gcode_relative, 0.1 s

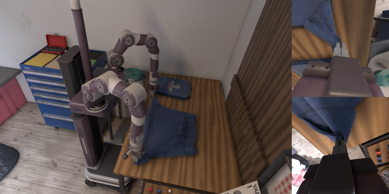R 329 -319 858, 0 0 -100, 94 -34 0, 5. L 323 322 859, 0 0 -100, -91 41 0, 5. Base. Camera 476 -926 1865, -13 76 -64, 98 19 3

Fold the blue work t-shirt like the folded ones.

T1 G91 G1 X-0.8 Y-2.5 Z0.6 A0.0 B0.0 C0.0 S0.0
T2 G91 G1 X0.0 Y0.0 Z0.0 A0.0 B0.0 C0.0 S6.7
